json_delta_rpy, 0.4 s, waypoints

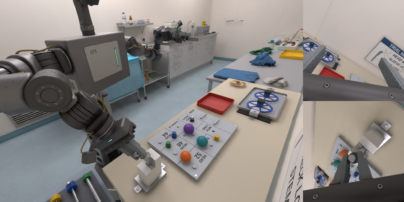R 532 -293 141, 49 31 -82, -71 -40 -58, 16. L 451 453 376, 98 -20 -7, -16 -92 35, 110. Base. Camera 734 -503 489, -48 72 -50, 85 52 -7

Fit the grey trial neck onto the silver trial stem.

{"right": {"position": {"x": 1.1, "y": 5.1, "z": -5.0}, "rotation": {"roll": 0.0, "pitch": -0.1, "yaw": 0.0}, "grip": 0.00}, "left": {"position": {"x": -0.2, "y": 0.0, "z": 0.1}}}
